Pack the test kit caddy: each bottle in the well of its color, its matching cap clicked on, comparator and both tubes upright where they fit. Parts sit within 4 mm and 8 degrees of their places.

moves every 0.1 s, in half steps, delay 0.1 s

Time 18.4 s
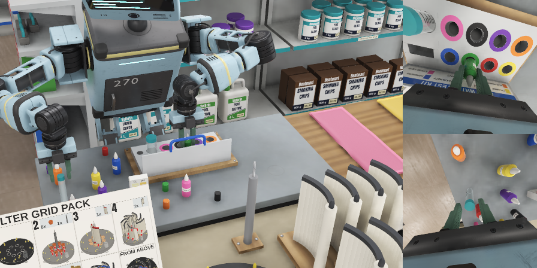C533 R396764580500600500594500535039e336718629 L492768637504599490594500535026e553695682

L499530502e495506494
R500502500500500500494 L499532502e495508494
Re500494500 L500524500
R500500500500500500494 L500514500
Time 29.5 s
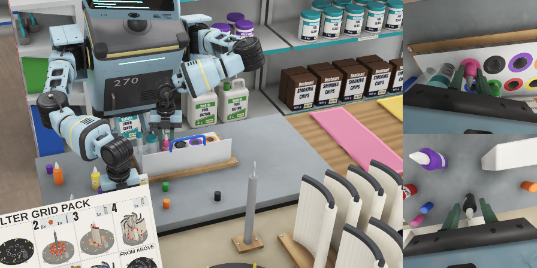C533 R443778563500600500594500535045e387721616 L473776648500599489600500501026e543697674

hold
R500500500500500500494
hold
hold
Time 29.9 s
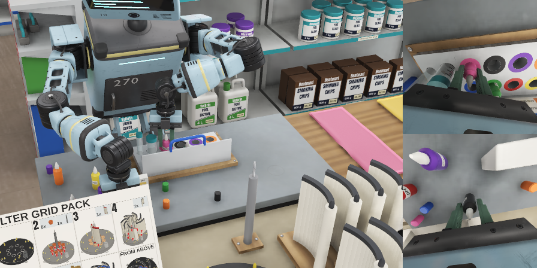C533 R443778563500600500594500535033e387721616 L473776648500599489600500501026e543697674

hold
R500500500500500500494 L500500500500500500511
hold
R500500500500500500494
hold
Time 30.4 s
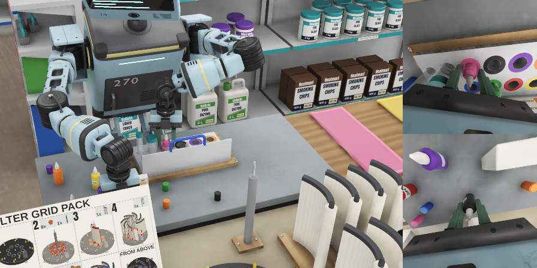C533 R443778563500600500594500535027e387721616 L473776648500599489600500501037e543697674

hold
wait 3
R500490500 L500492500
R500476500 L500478500
R503452507 L502452501
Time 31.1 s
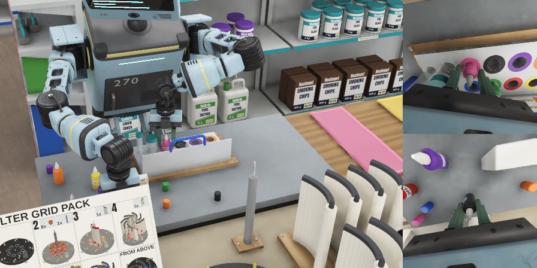C533 R443776563500600500594500535026e387720616 L473773648500599489600500501037e543696674

R504430518 L508430503
R509416536 L526426509500498500500
R514416552 L547436514502494501507
R518428564 L568458522504492501500e555478557
